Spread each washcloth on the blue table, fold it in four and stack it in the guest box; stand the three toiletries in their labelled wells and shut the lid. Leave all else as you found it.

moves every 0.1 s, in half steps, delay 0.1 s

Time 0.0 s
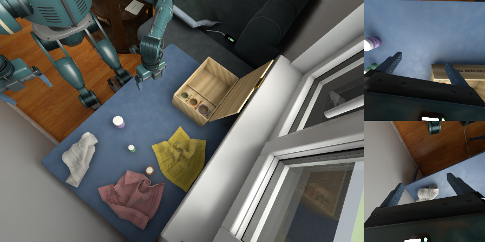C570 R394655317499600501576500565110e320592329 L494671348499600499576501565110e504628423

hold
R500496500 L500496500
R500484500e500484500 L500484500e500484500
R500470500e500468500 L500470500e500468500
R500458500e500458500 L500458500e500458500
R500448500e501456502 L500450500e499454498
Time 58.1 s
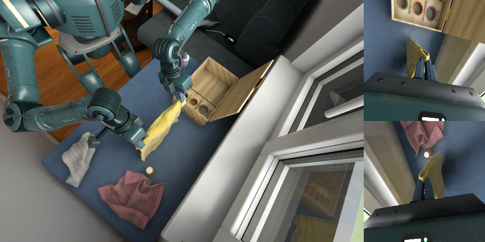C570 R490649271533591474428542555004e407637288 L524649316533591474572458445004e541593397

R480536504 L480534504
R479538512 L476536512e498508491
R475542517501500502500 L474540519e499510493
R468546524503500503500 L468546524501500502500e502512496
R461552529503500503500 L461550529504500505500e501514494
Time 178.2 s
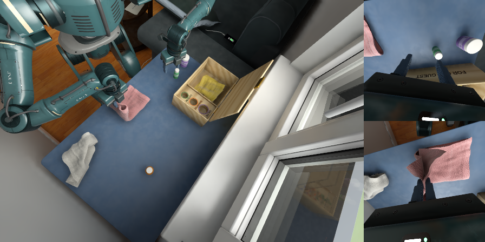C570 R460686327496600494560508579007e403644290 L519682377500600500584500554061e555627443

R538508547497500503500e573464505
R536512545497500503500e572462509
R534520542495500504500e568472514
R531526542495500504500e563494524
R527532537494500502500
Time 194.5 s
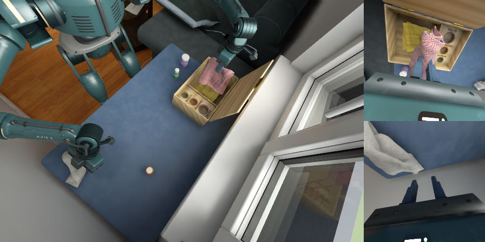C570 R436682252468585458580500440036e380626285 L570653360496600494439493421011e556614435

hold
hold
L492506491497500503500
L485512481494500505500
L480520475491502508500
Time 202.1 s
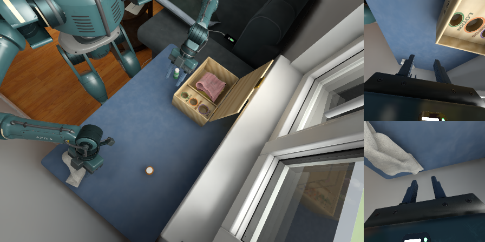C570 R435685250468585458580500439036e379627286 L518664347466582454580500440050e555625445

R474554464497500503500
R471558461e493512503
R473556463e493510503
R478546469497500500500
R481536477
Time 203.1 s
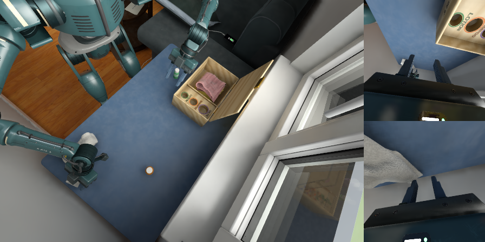C570 R426702240466583456579500439036e378632287 L518664347466582455580500440050e555625445

R487516503503500497495
R480524504505500496500
R478528505506500495497
R481528505506500495500
R484520503505500496500
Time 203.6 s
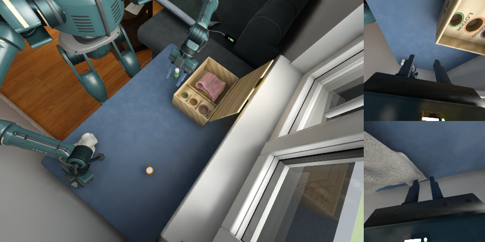C570 R422707241469586459579500439028e374633288 L518664347466582454580500440050e555625445

R491512502
hold
hold
R496496501
R495486497
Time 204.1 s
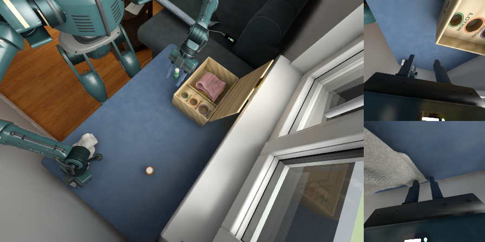C570 R421707241470586460579500439027e373633288 L518664347466582454580500440050e555625445

R492486491
R492490486
R494496489
hold
hold
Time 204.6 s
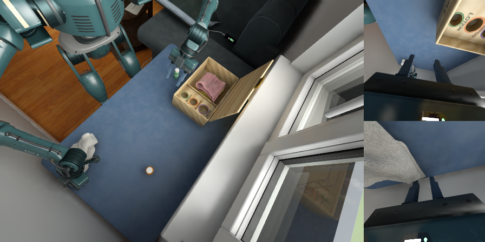C570 R419705239469587460579500439028e371632288 L518664347466582455580500440050e555625445

hold
R494502505
R488504510
R489510509
R495514504
R500514500
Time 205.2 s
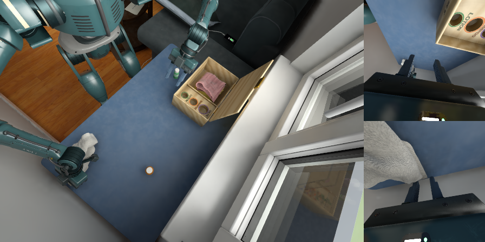C570 R418707240469586460579500439028e370632289 L518663347466582455580500440050e555625445

R500512500
R500508500
hold
hold
R500508500
R500508500502500499496
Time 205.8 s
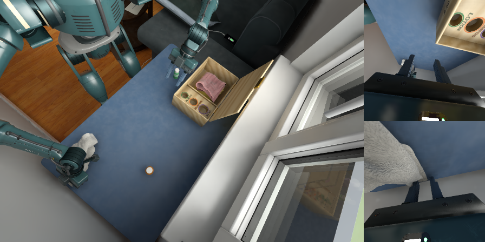C570 R418708240469586460579500439028e370633289 L518664347466582454580500440050e555625445

R500508500
R500508500500500500495
hold
R500508500500498497497
hold
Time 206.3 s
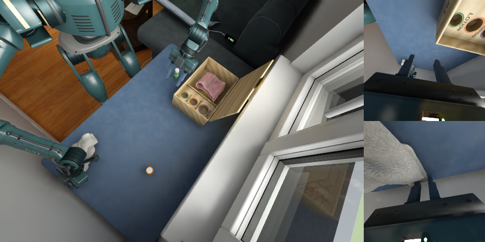C570 R418708240469586460580500439017e370633289 L518664347466582454580500440050e555625445

R502508499502500499495
hold
R502508499500500500496
hold
R501508502500500500497
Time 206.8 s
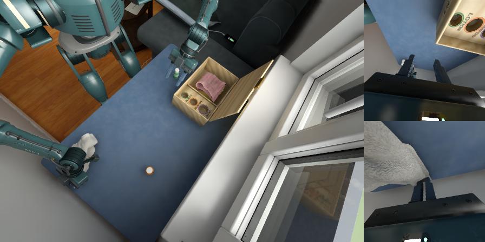C570 R418708240469586460579501439008e370633289 L518663347466582454580500440050e555625445

hold
hold
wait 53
R512508496502498496500e512498496
R524508491503498495500
R534508485506500495500
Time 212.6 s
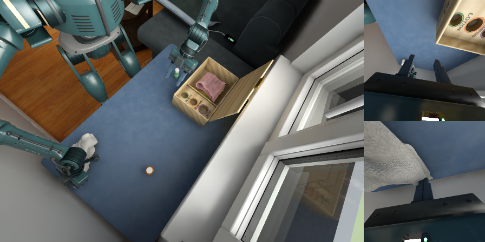C570 R419708239470587460580500439000e372632288 L518663347466582454580500440050e555625445

R542508482506500495500
R545508482506500495500
R545508482508498494500
R543508483508498494500
R541506485508500494500
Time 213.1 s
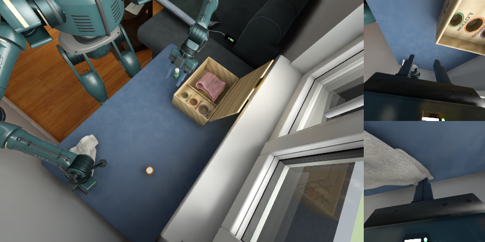C570 R429709235473590465579500439000e382634287 L518663347466582454580500440050e555625445

R544506485508500494500
R544508485508500494500
R543508486508498491500
R540506489508498491500
R534506491508500494500
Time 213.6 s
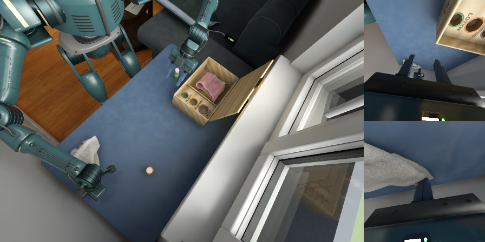C570 R440709231478593472580500439000e393636287 L518663347466582454580500440050e555625445

R528506493506500495500
R516506497
R507506499
R503506500502500499500
hold
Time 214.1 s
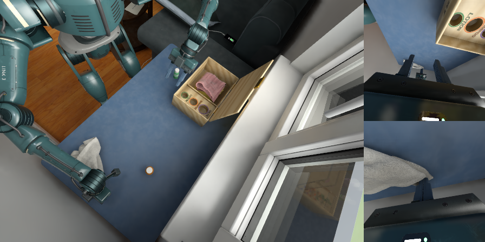C570 R444709230481595475579500439000e397636287 L518663347466582454580500440050e555625445

hold
R502498499500494497500
R502490499503488497512
R500492497506484498500e492488496
R497496497509482498519
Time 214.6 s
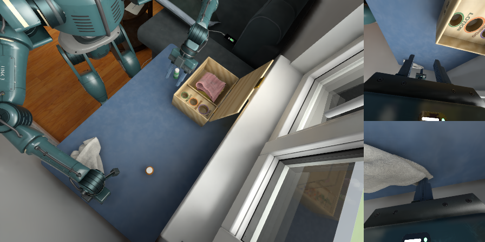C570 R444708230483596476583500444007e396635286 L518664347466582455580500440050e555625445

R496500495510482500500
R499500496510482500512
R500500497507482499500
R500500497507486499500
R499500498504492499500
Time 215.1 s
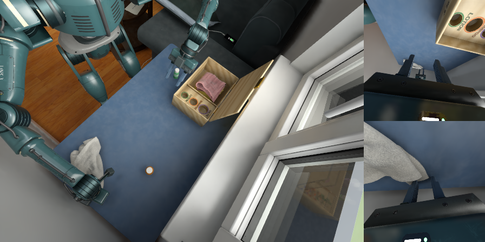C570 R444708229487597481591504458032e396635286 L518663347466582455580500440050e555625445

hold
R500500500
hold
R500500500500498500500
R503492503503488500500
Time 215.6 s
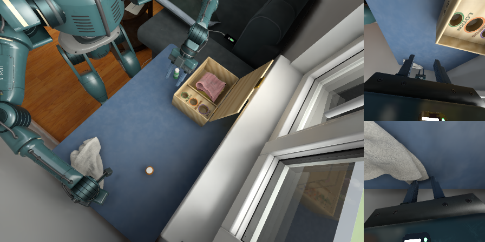C570 R444708228488598482592504461032e396635286 L518664347466582455580500440050e555625445

R505484506504476499500
R508480507504470499500
R506482508504466499500
R505488506506466501500
R503494507506466501500
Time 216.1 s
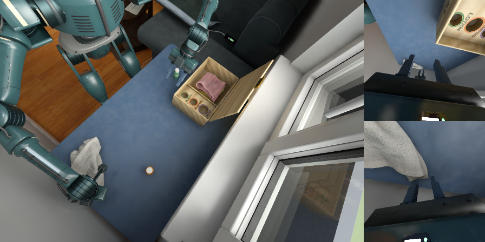C570 R445703230493599484599505488032e393633286 L518664347466582455580500440050e555625445

R503498507507464502500
R503500507507464502500
R505500506507464502500
R504498505507462502500
R504498505507462502500e506492498
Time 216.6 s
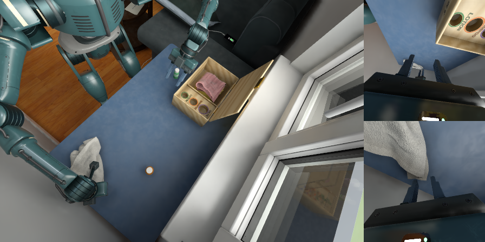C570 R446703232497599489597506522032e392633286 L518664347466582455580500440050e555625445

R502498506507464502500
R502498506506464501500
R504500505506464501500
R501500504505464503500
R501500504505464503500
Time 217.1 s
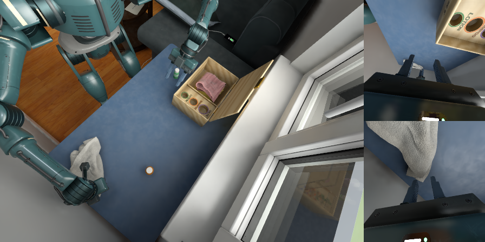C570 R447703233498600494584505554032e393632286 L518664347466582455580500440050e555625445

R501500502504466502500
R501502502503466500500
R501502502503466500500
R500502500503466500500
R501504502503466500500
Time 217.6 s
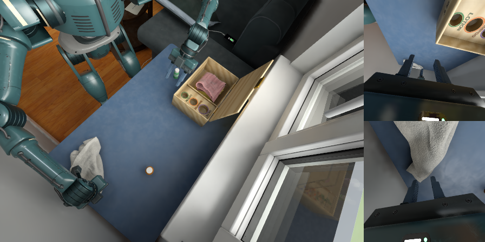C570 R447703234499600497563503578032e394633286 L518664347466582455580500440050e555625445

R500504503502466499500
R498504501502468499500
R498504501503470500500
R501506502501470502500
R501504502501470502500
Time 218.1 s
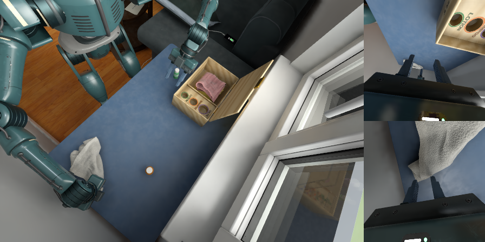C570 R447704234500600499537501593032e395633286 L518664347466582455580500440050e555625445

R498504501503474500500
R498502501502478499500e500494497
R500502500500486500500
hold
hold
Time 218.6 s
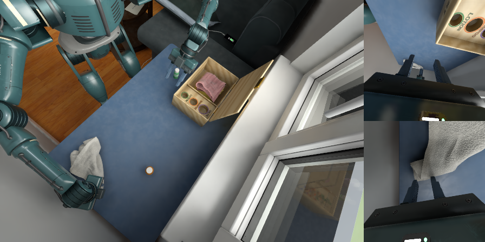C570 R447705234500600500521500598032e395633286 L518664347466582455580500440050e555625445

hold
R507504497500494500500
R513510497500490500500
R512518498500492500500
R502520499
R493516501
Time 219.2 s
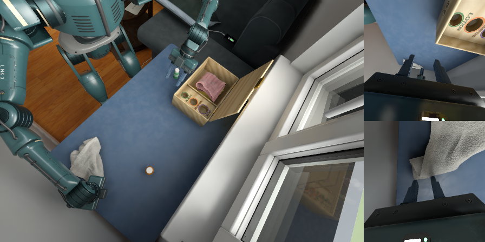C570 R449707234500600500516500599032e399634286 L518664347466582455580500440050e555625445

R491510502
R493508501
R497510500
hold
hold
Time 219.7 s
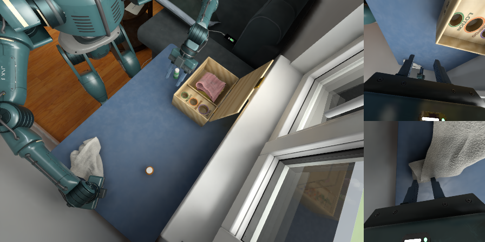C570 R447710234500600500516500599032e398635287 L518664347466582454580500440050e555625445

R500502500
hold
R500502500500500500495
hold
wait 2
R500502500500500500495
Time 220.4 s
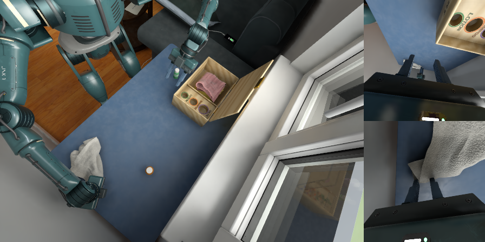C570 R447710234500600500516500599027e398636287 L518664347466582454580500440050e555625445

hold
hold
hold
R500502500500500500495
hold
R500504500
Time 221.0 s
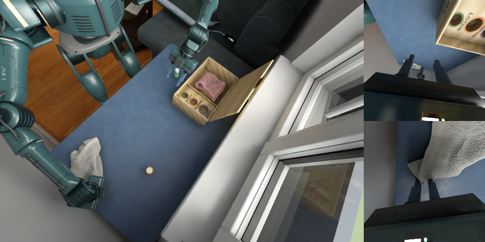C570 R447710234500600500516500599018e398636287 L518664347466582454580500440050e555625445

hold
R500502500500500500495
hold
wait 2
R500504500500500500496
hold
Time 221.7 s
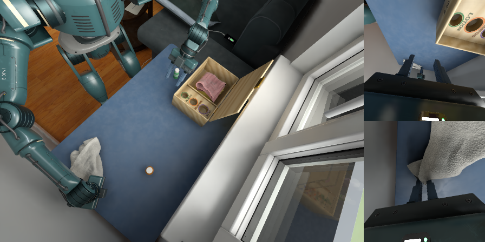C570 R447710234500600500516500599009e398636287 L518664347466582454580500440050e555625445

R500504500500500500497
hold
hold
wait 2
R499504498500500500490
hold
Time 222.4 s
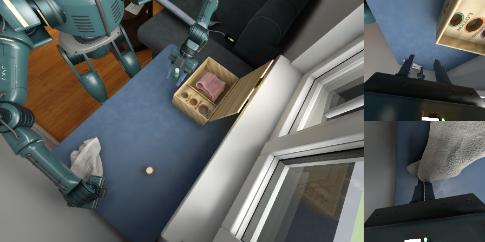C570 R447710234500600500516500599004e398636287 L518664347466582454580500440050e555625445

hold
hold
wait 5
R500490503499504498500
R501474507499508496500
R502458509499510496500
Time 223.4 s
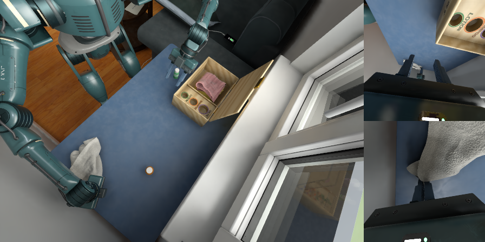C570 R447708235501600500519500598004e395635286 L518664347465582455580500440050e555625445

R502448512499512496500
R501444514499514496500
R503444516499516493500
R502444519501518494500 L500500500498500501500
R505446522501520494500e470472498 L499500498
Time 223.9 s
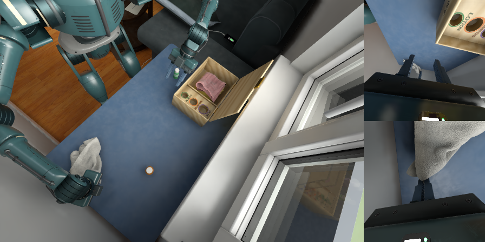C570 R448693239506600498532500595004e386629285 L518663347465582454580500439050e555625445

R507444525501524494500 L496502498498500501500
R507442531502526493500 L496502498498500501500
R508440532502530490500 L495500497497500503500
R510440535502532490500 L496500495497500503500
R512440537502534490500 L493502495497500503500
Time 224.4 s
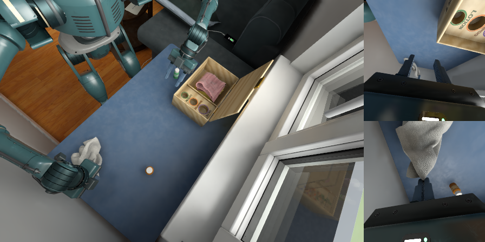C570 R450677247512599497555496584004e378623286 L517664346464580453580500439050e555626445

R511438540502534490500 L493502495495500504500
R511440540502536490500 L492500493495500504500
R513440538502536490500 L492500493495500504500
R514442540502536490500 L492502493495500504500
R513444538501536489500 L492502493494500502500
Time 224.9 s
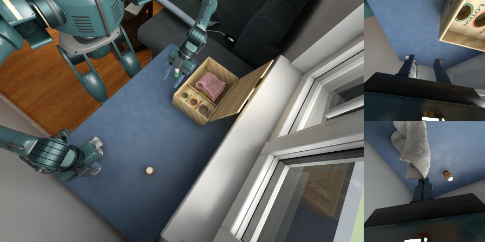C570 R454661257519598492578490562004e373619286 L515664344461577449580501439050e555627445

R512446537502536490500 L492500493494500502500
R512448537502536490500e494476502 L492500493495500504500
R514450537505534491500e500478500 L492502491495500504500
R514450537507532489500 L491502492495500504500
R514452537510530490500 L490502490494500505500
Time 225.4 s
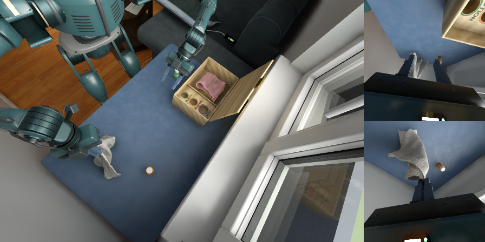C570 R457647267525596488592481534004e373614287 L512664342459573446580500440050e555628445

R516450539510532490500 L488500489494500505500
R514450540510534490500 L487500487495500504500
R515448541508534488500 L487502487495500504500
R515450541510532490500 L486502486494500505500
R517450540510532490500 L486502486494500505500
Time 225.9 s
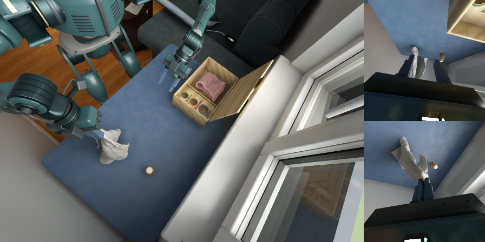C570 R461633278530594487595470504004e376610286 L509665339456569442580500439050e555630443

R519454539510534490500 L485502484493500503500
R517454537508534488500 L484502487493500503500
R514456537508532488500 L484502487494500505500
R513458536510532490500e514476502 L486502486495500504500
R515462534510530490500e515472503 L486500486495500504500
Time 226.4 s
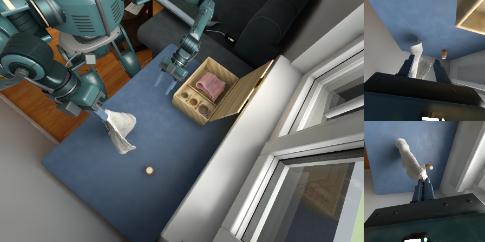C570 R466621288535592484588462473004e381604286 L505665335453563438580500439050e555633441

R514464530508530491500 L487500487494500505500
R513468528508528491500 L488500489494500505500
R512472524508526491500 L490502490495500504500
R508476519508524491500 L491500492495500504500
R507480515507522492500 L493500495
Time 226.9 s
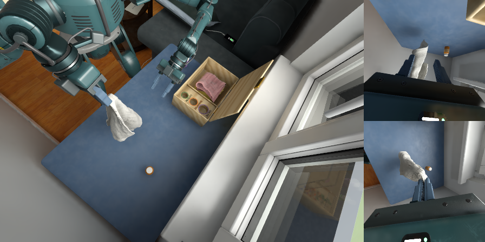C570 R469613295538591481575458449004e385599287 L502665332451558435579500439050e554635439

R505488509503514495500 L497500497498500501500
hold
hold
hold
hold
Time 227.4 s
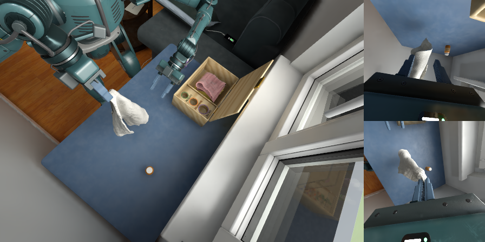C570 R470611296539590480571457444004e386598287 L502665332450558435579500439050e554636439

R500500500500502500500
hold
hold
hold
hold
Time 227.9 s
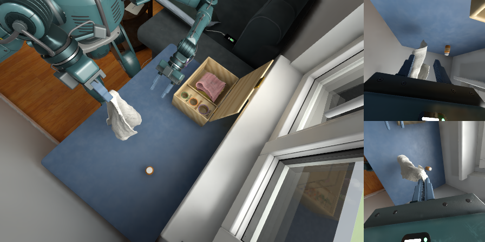C570 R470611296539590480571457444004e386598287 L502665332450558435579500439050e554636439

hold
hold
hold
hold
hold
